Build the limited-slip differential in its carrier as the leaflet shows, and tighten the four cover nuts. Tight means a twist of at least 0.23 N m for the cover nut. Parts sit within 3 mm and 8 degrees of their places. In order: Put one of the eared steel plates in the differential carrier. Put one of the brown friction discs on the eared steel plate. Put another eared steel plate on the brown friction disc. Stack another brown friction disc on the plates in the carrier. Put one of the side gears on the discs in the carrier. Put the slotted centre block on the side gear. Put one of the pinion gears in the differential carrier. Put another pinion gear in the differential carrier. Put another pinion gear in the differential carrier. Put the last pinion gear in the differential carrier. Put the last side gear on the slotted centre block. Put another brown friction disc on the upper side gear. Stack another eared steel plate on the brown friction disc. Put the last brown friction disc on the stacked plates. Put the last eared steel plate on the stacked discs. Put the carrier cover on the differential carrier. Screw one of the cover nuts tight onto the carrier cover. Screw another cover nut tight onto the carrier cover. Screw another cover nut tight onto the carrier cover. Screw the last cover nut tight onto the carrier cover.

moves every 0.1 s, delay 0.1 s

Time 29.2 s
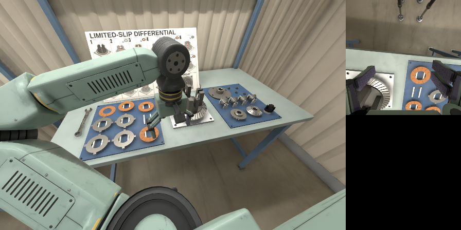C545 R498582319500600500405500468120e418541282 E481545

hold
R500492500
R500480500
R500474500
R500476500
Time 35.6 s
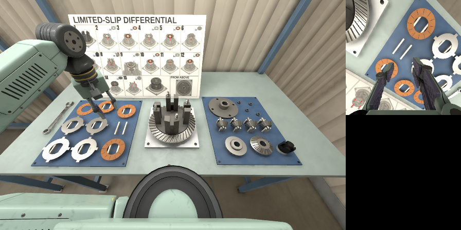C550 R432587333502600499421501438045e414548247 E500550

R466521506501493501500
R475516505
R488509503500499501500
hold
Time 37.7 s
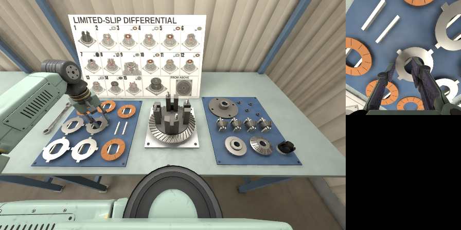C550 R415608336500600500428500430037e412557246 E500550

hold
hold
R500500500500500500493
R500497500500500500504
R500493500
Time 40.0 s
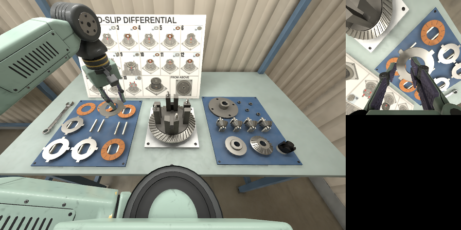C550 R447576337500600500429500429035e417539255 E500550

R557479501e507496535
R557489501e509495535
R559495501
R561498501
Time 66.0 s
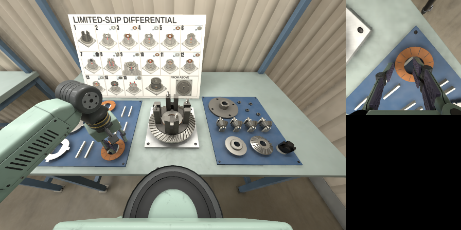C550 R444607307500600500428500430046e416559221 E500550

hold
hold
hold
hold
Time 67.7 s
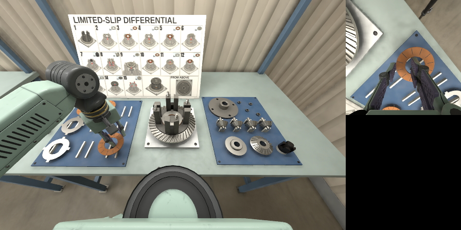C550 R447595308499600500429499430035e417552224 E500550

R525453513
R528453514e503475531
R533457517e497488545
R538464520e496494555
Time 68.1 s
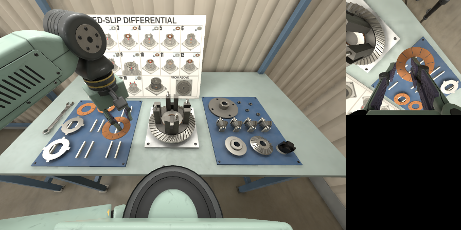C550 R459575314499600500429499430035e419540235 E500550

R544477524e499497562
R549489526e504498565
R552497527e510494561
R551500527e518485551
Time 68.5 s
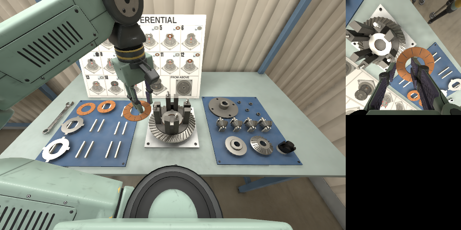C550 R478566324499600499429499430035e419537261 E500550

R552500527e524479545
R550502526e523488546
R539508521e516503543
R526515514e509509530
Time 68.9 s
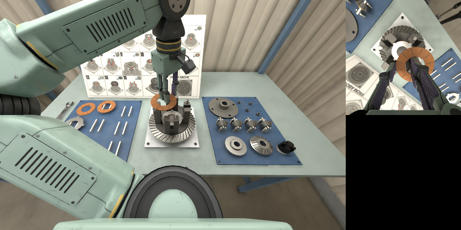C550 R499567335499600499429499430035e428531282 E500550

R513516507e502508514
R505513502e498505504
R500507500e497503499
hold
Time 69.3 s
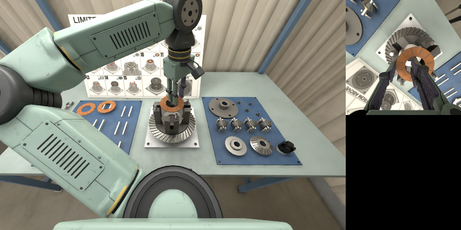C550 R504573338499600500429500430035e431534291 E500550

hold
hold
R500506501
R500512501
R500517500
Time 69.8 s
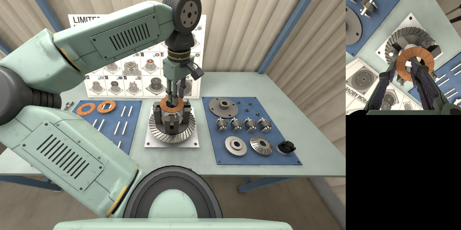C550 R504574338500600500429500430035e430534291 E500550

R499521500
R500525500
R500527500
R500526500
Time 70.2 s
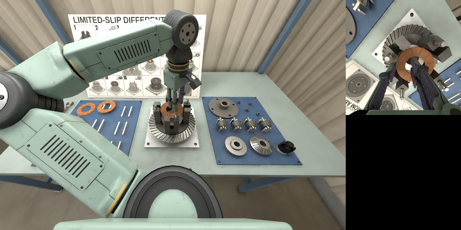C550 R504583338499600500429499430035e429538291 E500550

R500523500
R500518500
R500514499
R500509500
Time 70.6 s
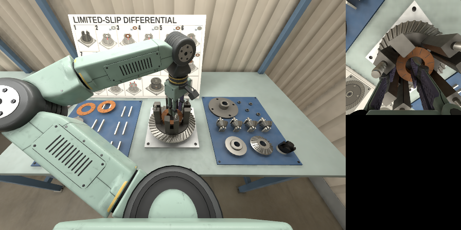C550 R504592338500600500429499430035e427542292 E500550

R500505500
hold
hold
hold
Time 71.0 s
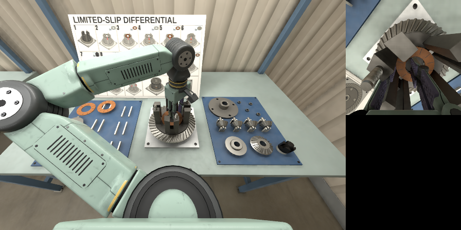C550 R504596338500600500429500430035e427543293 E500550

R500500500500500500510
R500500500500500500508
hold
hold
hold
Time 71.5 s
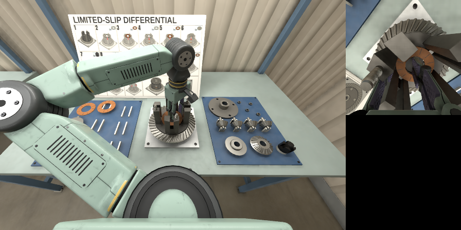C550 R504596338500600500429500430043e427543293 E500550

hold
R500487500e501492496
R500472500
R500458500
R502450500
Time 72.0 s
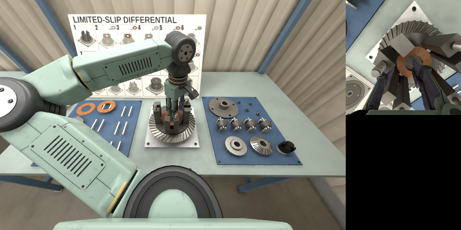C550 R504590338500600500429500430043e427540292 E500550

R508448497
R518451493500500500540
R535471487500500500540e521487521
R550491482500500500540e526499537
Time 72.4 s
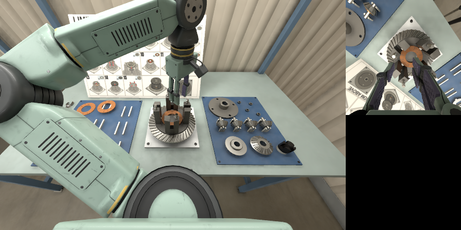C550 R506571337500600500429500430043e433531292 E500550

R558504479500501500540e532502542
R559508479500501500539e537504543
R557512479e540505541
R555517480e543507539
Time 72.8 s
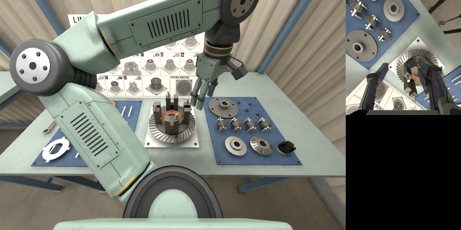C550 R527567329499600501429500430071e446531308 E500550

R555522480e547514540
R555524480e549512535
R554524480e551509528
R554524480e554512526
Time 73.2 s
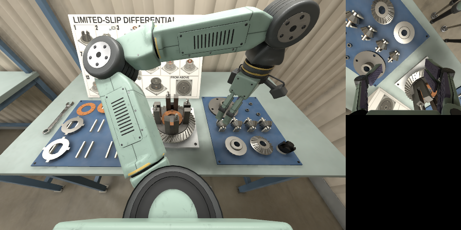C550 R553576320499600500428500430097e466535324 E500550

R554524481e555510520
R553524481e556513517
R549522482e553517514
R542519485e545513508
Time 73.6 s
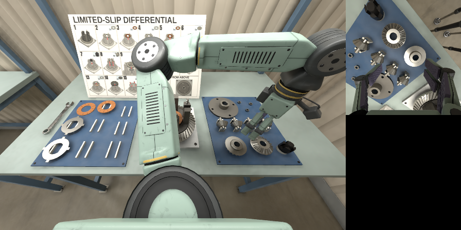C550 R576586311499600500428499430097e490539333 E500550

R533515488
R523511491
R513506496
hold
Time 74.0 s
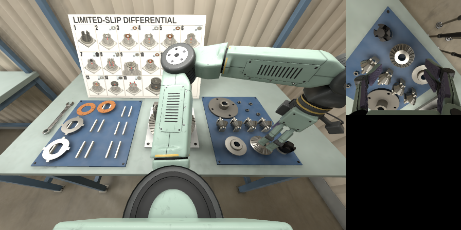C550 R590592306499600500428499430097e506542335 E500550

hold
hold
R500507500
R500515500
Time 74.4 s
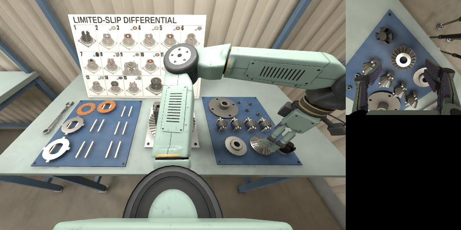C550 R592593305500600500428500430097e507542335 E500550

R499522500
R499524501
R499523501
R500520500
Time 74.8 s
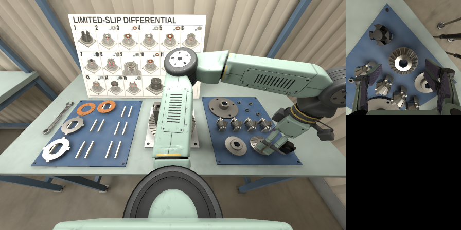C550 R591601305500600500428500430097e507546336 E500550

R500516500
R500512500
R499507500
R500503500
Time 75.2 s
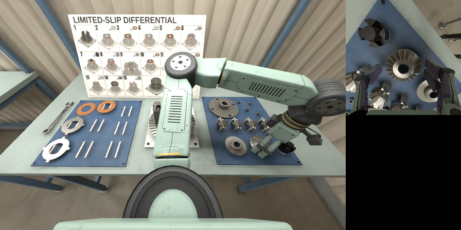C550 R591608306500600500428500430097e507549337 E500550

hold
R500500500
R500500500500500500482
hold
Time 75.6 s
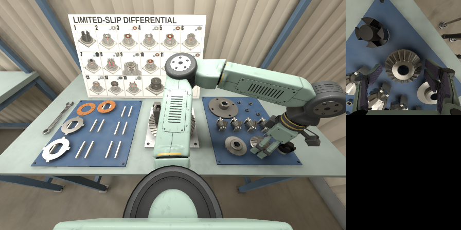C550 R591609306500600500428500430097e507549337 E500550

hold
hold
hold
R500500500500500500491
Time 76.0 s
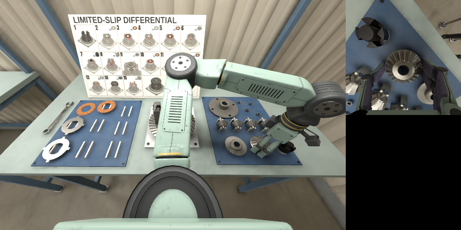C550 R591609306500600500428500430083e507549337 E500550

R500499500
R499497500
R499493500
R500486500
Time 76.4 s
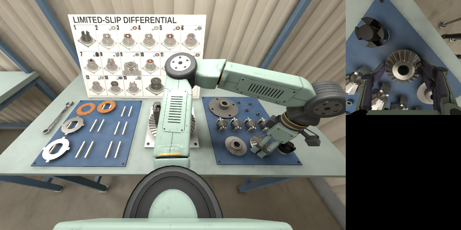C550 R591609305500600500428500430083e507549337 E500550

R501480500
R500473500
R500470500
R500473500
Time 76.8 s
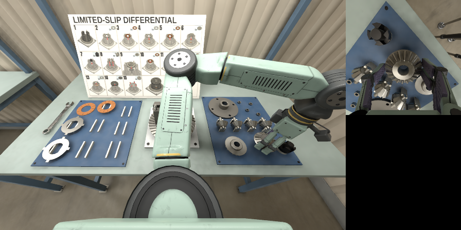C550 R591601305500600500428500430083e506546336 E500550

R500480499
R500488500
hold
R500498500
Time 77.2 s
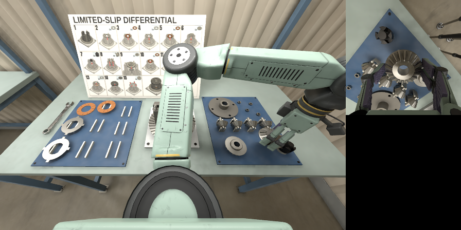C550 R591593306500600500428500430083e506542335 E500550

hold
R498498500
R488493504499500500500
R475488508498500501500
R461482512497500502500
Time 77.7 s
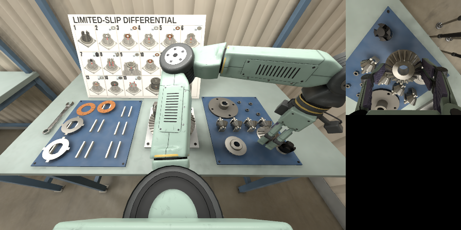C550 R588591307500600499428499430083e504542335 E500550

R452478515497500504500
R446475517496500505500
R444474518495500506500
R441473519495500506500
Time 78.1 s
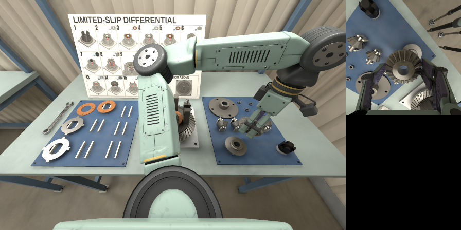C550 R567582313495600494429492430083e487542334 E500550

R441473518495500506500e454495484
R443474518495500505500e455488478
R442474518495500506500e458488476
R441479518496500506500e459483469
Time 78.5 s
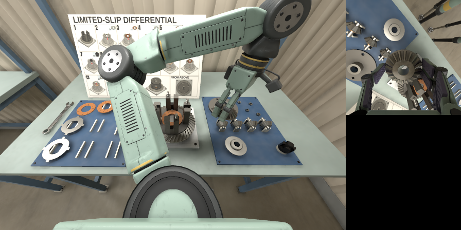C550 R543572321488598487429483431083e467541327 E500550

R439483519496500506500e458472457
R438489520495500506500e462468451
R440494519495500505500e470471453
R450497516497500504500e478480462
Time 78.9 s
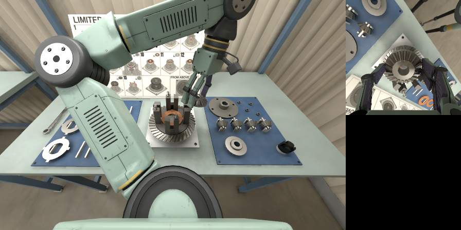C550 R520566328481596482431474433083e449531311 E500550

R460498513e485487472
R473501509e490495483
R484502506500500501500e494499492
R494501503
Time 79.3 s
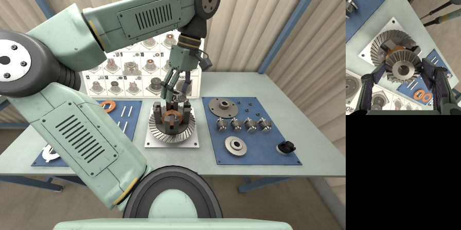C550 R502567334478595479432470433083e441526299 E500550

hold
R500499500
hold
R500500500
R500505500
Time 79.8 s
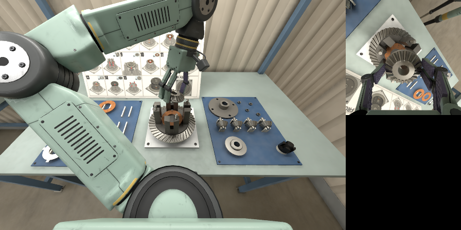C550 R501567334478595479432469433083e441526298 E500550

R500513500
R500520500
R500524500
R500528499
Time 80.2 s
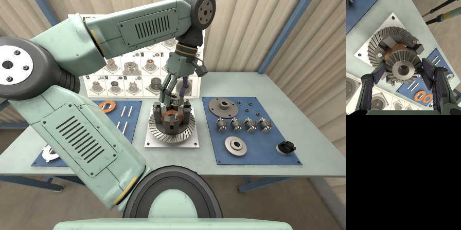C550 R501573334478595479432469433083e440529299 E500550

R501530500e495510503
R500529500e496509503
R500524500e497509503
R500518499e497508503
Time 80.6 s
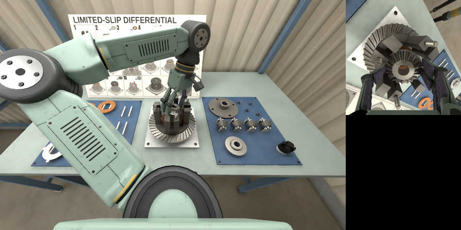C550 R501586334478595479432469433083e437533301 E500550

R499514499e497507502
R499508499e497504500
R499504499e499502500
R499501499e500500499
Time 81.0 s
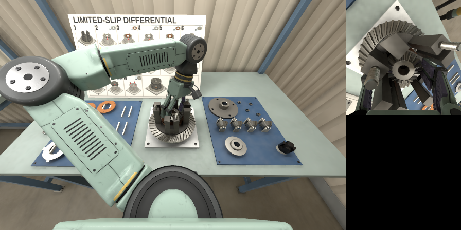C550 R501593334478595479432469433083e436537301 E500550

Re500500499
hold
hold
R500501500499500500510
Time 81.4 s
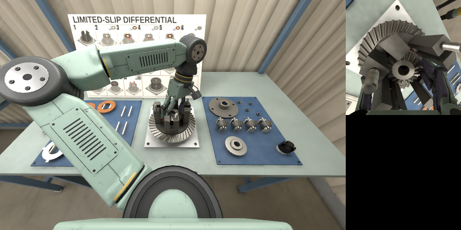C550 R500593334478595479432469433083e436536301 E500550

R500501501499500500506
hold
hold
hold
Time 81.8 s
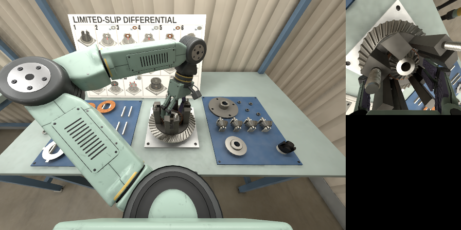C550 R501593334478595478432469433089e436537302 E500550

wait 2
R503487502
R506472506
R509458509
R512451509
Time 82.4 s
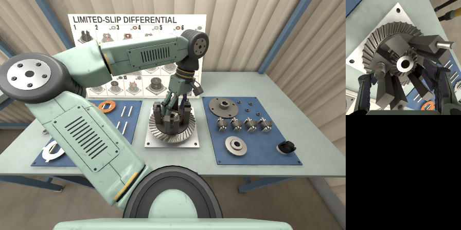C550 R502590335478595478432469434089e438535302 E500550

R520452504501503499500e521477503
R530456496502507498469e523480507
R543475488503510497500e523496520
R554494482503511497500e528502526
